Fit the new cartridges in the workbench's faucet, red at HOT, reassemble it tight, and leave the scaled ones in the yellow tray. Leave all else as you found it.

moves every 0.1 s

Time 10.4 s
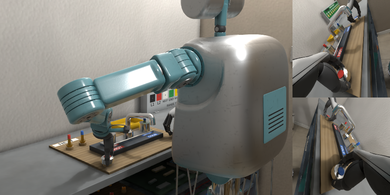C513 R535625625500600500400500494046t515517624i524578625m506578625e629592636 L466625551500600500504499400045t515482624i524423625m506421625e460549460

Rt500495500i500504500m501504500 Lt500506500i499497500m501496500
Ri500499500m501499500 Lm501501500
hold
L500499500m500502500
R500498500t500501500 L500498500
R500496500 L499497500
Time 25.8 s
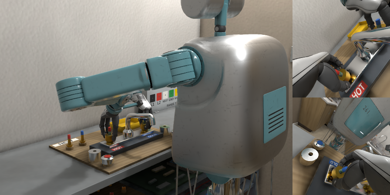C513 R499616624500600500538500408038t515520624i524573625m506572626e551550648 L465616587500600499551499414040t514481625i524425626m506425626e447554502

R500500500500553500500i500501500m500503500 L499500500500553500500t501501500
R500499500499544500500i500501500 L499499500500545500500e496472492
R501500500499537500500i500501500 L499500500501537500500
R501500500500533500500i500501500 L498500500500533500500
R500500500500532500500e523491513 L498500500500532500500
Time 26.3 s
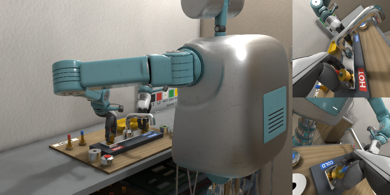C513 R499616624500600500466501406040t515519624i524574625m506575626e569548660 L464616587499600499479499402041t515481625i524425626m506425626e446542497

R500500500500532501500 L499499501500531500500i500501500
R500500500500532500500e516480509 L500500501500531500500e500513509
R500500500500531500500 L501500500500532499500e502524508
R500500500500529500500 L501500499500530499500e503525510
R500500500499527500500 L500500500500527500500
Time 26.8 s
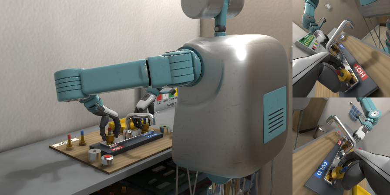C513 R499616624500600501421501438040t515519624i524574625m506575626e576538664 L464616587500600500431500427041t515481625i524426626m506425626e446548502

R501500500499525500500e500483500 L501500500500526500500
R501500499499525500500e506501502 L500500500500526500500
R500500498500529500500e513525504 L500500500500529500500
R499500499500536500500e517544503 L500500501500536500500
R499500502501542500500 L500501501500541500500
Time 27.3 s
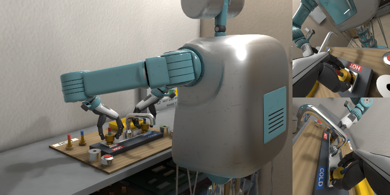C513 R499616623501600500401501488040t515519624i524574625m506575626e580543665 L464616587501600500403501476041t515481625i524426626m506425626e448551515

R499499503501549500500 L500500501500547501500
R498499501501554501500t500502500i500498500m500497500 L500500500500553501500t500497500i500503500m500503500
R499500501500557501500t500505500i500495500m500494500 L500500500500557501500t500494500i500506500m500506500e517496548
R499500501500557501500i500495500 L500500500500557501500
R499500500501553500500t500504500i500496500m500496500e461520473 L499500500500553501500t500498499i500501499m500501499
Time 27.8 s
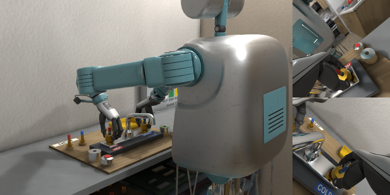C513 R499616624499600499435500576034t514521624i524570625m506570626e570559658 L465616587501600501425500566034t515479625i524430626m506430626e455551538

R499500499501545499500t501508498i499497499m500497498 L499500500499545501500t501489497i499505498m500503498
R500500499501513499500t502518496i499493498m500493497 L499500499499513501500t502480495i499509498m500507497e504496508
R500500499501477500500t503525493i498489497m500489496 L500500500500477500500t501482496i499510498
R500500500501455500500e529480524 L500500500500454500500
R500500500500446500500t502525493i498488497m499488496 L500500499500446500500t502484496
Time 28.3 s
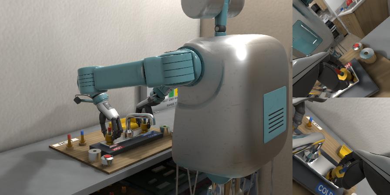C513 R499616624500600500424500565030t515524624i524569625m506568625e569559657 L464616587500600500415500553030t514476624i524430625m507431624e456551539

R500500500500442499500t502524493i499488497 L500500499500443500500e481503455
R500500500500442499500t502523493i499489497m500489496 L500500500500443500500t504482495i498509498m499507498
R500500499499448500500t501521494m500490497e519472512 L500500500500449500500t504480495i498510498
R501500499499455501500t501519495i499490498m500491497e506467507 L501499499501455500500t504479494i498511497
R501500499499459500500t501518495i499491498 L501500499501460499500
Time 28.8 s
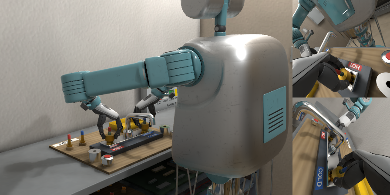C513 R499616624500600501401500485030t514524624i524568625m506568625e581545665 L464616587499600500404499471030t514476624i524431625m506432624e448552516

R501500500499465500500t501517496i499492498m500492497 L501500500501465499500t504483496i499509498m500505498
R500500501499469500500t501516496 L501499500500468500500t504481495i499509498m500506498e497493474
R500500501500471500500t501512497i499494498m501493498 L501499500500470500500t504483496i499508498m500505498
R499500500500470500500t500509498i499495499m501495499e497523497 L501500500500470500500t504482495i499509498m500506498e498487481
R500500500500467500500t500512498i499494499m500494499e497536495 L501500500500468500500t504481495i499510498
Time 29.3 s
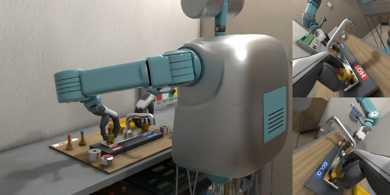C513 R499616624501600500430501429031t515523624i524569625m506569625e578542664 L464616587500600499442499419030t514476624i524431625m506432624e446548502

R501500500500465501500t500517496i498492498m500493497 L501500500500466500500
R500500500500464501500t500518496i498491498m500491497 L502500499500465500500t504482495i499509498
R500500500500463500500t500515496i499492498m500492497 L502500499500464500500e503510486
R500500500500462500500t499512497i499494498m500494498 L502500500500463500500e506527487
R500500500500461500500t499513497i499493498m500493498 L502500500500461500500t506483496m500506498e508535492
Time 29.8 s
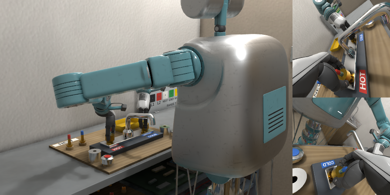C513 R499616624500600500489500401030t515524624i524569625m506569625e568552659 L464616587500600499503499400030t513476624i524431625m506431624e447550494

R500500500500456500500t499512497i499494499m500494498 L502501500500456501500
R500500500501449501500t500516496i499492498m500492497 L501500501500449501500
R500500500501445501500t500519495i498490498m500490497e458495466 L501500501501445500500
R500500500501444500500t500516496i498492498m500492497 L501500501501444501500t505486497i499508498m500505499
R500500500501447500500t500507498i499497499m500497499e467492467 L501500501500446501500t502494499i499503499m500502499
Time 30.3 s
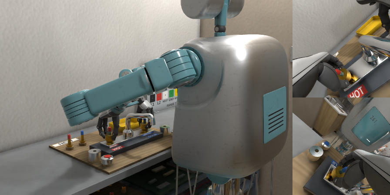C513 R499616624500600499574500432030t515523624i524569625m506568625e547551644 L464616587501600501582500443030t514476624i524431625m506431624e451565504

R500500500501452500500t500499500i500501500m500501500 L501500501499451501500t499500500i500499500m500499500
R500500501501468500500i500502500m500502500 L501500501499468501500t500501500
R499500501501486500500t499499500i500502500m500502500 L501500501t501501500i500498500m500498500
Rt499499500i500502500m500503500 Lt501502500i500498500m500498500
Rt499497500i500503500m500503500 Lt501503500i500497500m500497500
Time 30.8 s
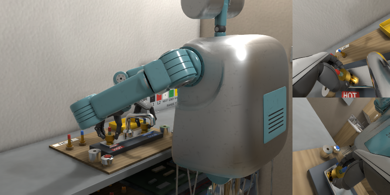C513 R499616624500600500593500464036t515521624i524572625m506572625e540549636 L464616587500600500597500477036t513479624i524428625m506428624e455571516

hold
R500500500t500499500i500502500m500502500 L500500500500499500500i500498500m500499500
R500500500500507500500 L500500500500506500500t501501500
R500500500500524500500 L500500500500524500500e491487479
R500500500500540500500t501500500 L499500500500541500500t501500500m500499501
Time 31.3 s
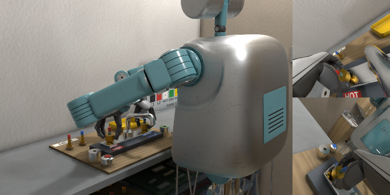C513 R499616624500600500583500444040t514519624i524574625m506574625e542550638 L464616587500600500590500456040t514481624i524425625m506426625e454569513

R500500500500551500500e527502531 L500500499500551500500t501500500
R501500500500555500500 L501500499500555499500
R501500501500555500500 L501500499500556499500
R501500500499553500500e544501533 L500499500500554499500e493470477
R500500500499547500500 L500499500501548500500
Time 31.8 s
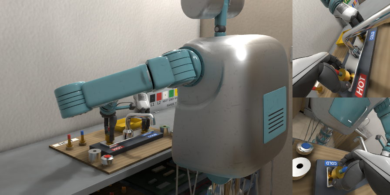C513 R499616624500600500501500400040t515519624i524574625m506574625e560551655 L465616587500600499515499401041t515481624i524425625m506425626e449557494

R500499500500542500500 L499498500501542499500
R500500500500539500500 L499500500501539499500
R500500500500539501500e529489515 L498499501501538500500
R500500501500538501500e523479513 L499500501500538500500
R501500500500537500500 L500499500500537500500
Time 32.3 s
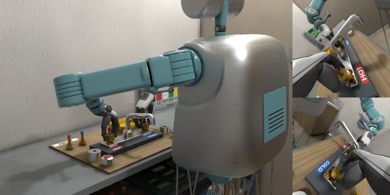C513 R499616624500600501435501424040t515519624i524574625m506574625e576546663 L464616587500600499447499415041t515481624i524425625m506425626e447550498

R500500500499534500500 L501500500500535499500
R500500499499532500500 L501499500500533499500
R501500499499531500500e510501503 L501500500500532500500
R501500498499534500500e515525502 L501500500501534501500
R500500500500539500500e514543498 L501500501500539500500
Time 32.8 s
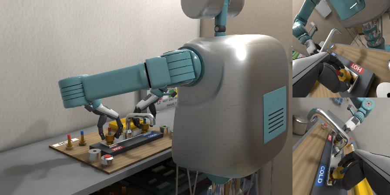C513 R500616623501600500403501474040t515519624i524574625m506574625e582544665 L464616587500600500408500462041t515481624i524425625m506425626e448554510

R498500502501544500500 L500500501500544500500
R498500503501551501500 L499500500500549501500
R498499501501555501500t500502500i500498500m500497500 L499500500500554501500t500498500i500503500m501503500
R499499500500557501500t500505500i500496500m500495500 L500500500500557501500t500495500i500505500m501505500e516493549
R499500500500557500500i500496500m500495500 L500501500500556501500i500505500m500505500
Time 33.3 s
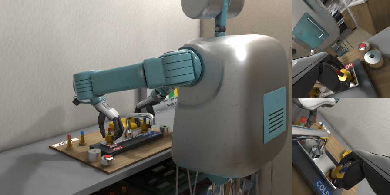C513 R499616624500600499423500563035t515522624i524571625m506571625e575562659 L464616587501600501415500552035t515479624i524429625m507429626e454554533

R500500500501553500500t500504500i500496500m500495500 L499500500500552501500t500501500i500505500m500505500
R500500499501542499500t501501500i500501500m500499500e468515474 L500500500499542501500t500497499i500501499m500501499e511489524
R500500499501509499500t501507499i499498500m500498499 L500500500499510501500t501490498i499503499m500503498e502488508
R500501500501475499500t502512498i499495499m500495498 L499500500500475501500t501489498i499504499m500503498
R500500500501454500500t501515496i499492498m500493497 L499500500500453501500
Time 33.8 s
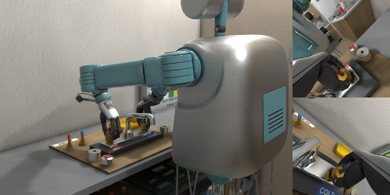C513 R499616624500600500436500577031t516523624i524570625m506569625e567566653 L464616587500600500426500567031t514477624i524430625m507431624e457550541

R500500500500445500500e538476528 L500500499500445500500t502490498i499505499m500504499
R500500500500442500500t499515497i499492499m500492498 L500500499500443500500t502488498i499506499
R500500500499443500500 L500500499500444500500t502486498i499507499m499505499
R500500500499448500500t499515497e518472513 L500500499500449500500e488502452
R501501500499454500500e506468509 L500500499500454499500t504485497i499508498m500507498
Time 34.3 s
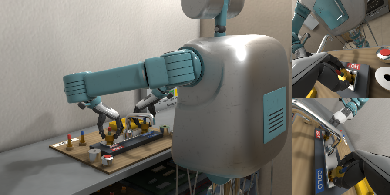C513 R499616624501600500401501490030t515524624i524569626m506569625e583554664 L464616587499600499403499477031t513477624i523431625m506432625e449553519

R501501500499459500500 L500500499501458499500
R500500500500463500500 L500500499501462500500
R500500501500465500500 L501500499500464500500
R500500501500465500500e491507496 L501501499500465500500e498491473
R500500500500464500500e490522493 L500501499500464500500
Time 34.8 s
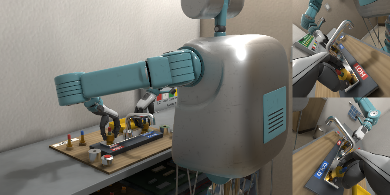C513 R499615624500600500428501431030t515524624i524569626m506569625e580547665 L464616587499600499439499421030t514477624i523431625m507432625e447550502

R500500500500462500500 L500501498500462500500
R500500500500461500500 L501501498500462500500e501497481
R500500500500461501500 L502501498501462499500e504512483
R500500500500461501500 L503501499501461500500e507527486
R500500500500460500500 L502501499500459500500e510535493
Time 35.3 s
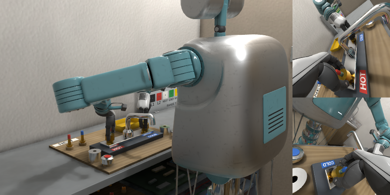C513 R499615624500600499490499401030t515524624i524569626m506569625e568554659 L464616587500600499504499400030t513476624i523431625m507432625e448553494

R500500500501454500500 L502501499500454500500t506485497m499507498
R500500500501448500500 L502500499501448500500
R500500500501445500500e456492465 L502500500501444500500
R500500500500444500500t499512497i499494498m500494498 L502500500500443500500t503489498i499508499m500506499
R500500500500447500500t500505499i500498499m500498499 L502500501500447501500t501496499i500503499m500502499
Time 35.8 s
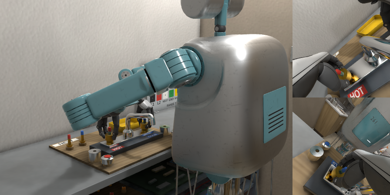C513 R499615624500600499568500427030t515524624i524569626m506569625e547552643 L464615586501600500578499437030t515476624i523430625m506432625e452568504

R500500500501455500500t500499500i500501500m500501500e479493476 L502500501500455501500t499500500i500500499m500499500
R500500500501487500500i500501500m500502500 L502500501500486501500t500501500i500499500
R500501501501522500500t499499500i500502500m500502500 L501500500500522501500t501502500i500498500m500498500e492489482
R500501501501545500500t500498500i500502500m500502500 L500500500500545500500t500502500i500498500m500498500
R500500500501554500500t500496500i500504500m500504500e533504534 L501500500500554500500t500503500i500497500m500497500
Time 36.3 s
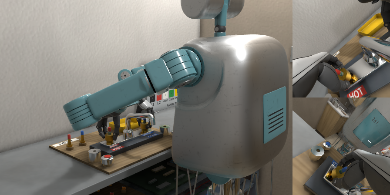C513 R499616624500600500571500429036t515521624i524572625m506571626e546552642 L464616586500600499580499440036t514479624i524428625m506428625e453569505

R500500500500556500500 L501500500501556500500i500498500
R501500500500555501500t500499500e545502536 L501500500501555499500
R501500500499551501500 L500499500500550499500e492471484
R500499501499545500500 L499499500501545499500
R500500501499542500500 L498499501501542499500
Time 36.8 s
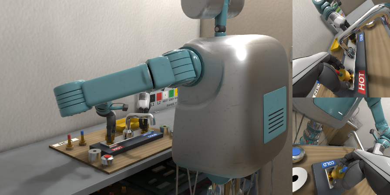C513 R499615624500600500484500401041t515519624i524575626m506575626e567553658 L465616586500600499498499400040t514481624i524426625m506426625e448555493

R500500500500541501500e531493516 L498499501501541500500
R501500500500541500500i500499500e526483514 L500499501500541500500m501499500
R500500500500540500500 L501499500500540500500
R500500500500538500500 L501499500501538499500t501500500
R501500499499535500500 L501500500501536499500
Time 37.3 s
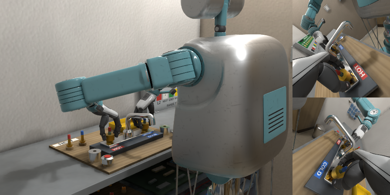C513 R499615624501600501419501442041t515519624i524574626m506575626e580545665 L464615587500600500428500431040t515481624i524426625m507425625e447554501

R501500498499535500500e513508503 L501500500500536500500
R500500499500538500500e516533499 L500500500500539501500
R499500501500543500500e511544493 L500500501500543501500
R498499502500549501500 L500500501500547500500
R498499501501554501500 L500501500500552500500e510494550
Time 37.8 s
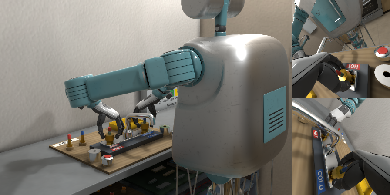C513 R499615624501600499401501515041t515519624i524574626m506575626e584559663 L465615587501600501400501501041t515481624i524426625m507425625e450556520

R498500501501556501500t500505500i500494500m500494500 L500501500500556501500t500495500i500504500m500505500
R499500501501557500500 L499500500500557502500t500499500e515489547
R500500500501556500500t500505500i500494500m500494500 L500500500499555501500i500504500m500505500
R500500499501551500500t501503499i499499499m500499499e462518469 L500500500499551501500t500501500i500504500m500504500
R500500499501539499500t502509498i499497499m500497498 L500500500500539501500t500497500i500499500m500501500e509491519
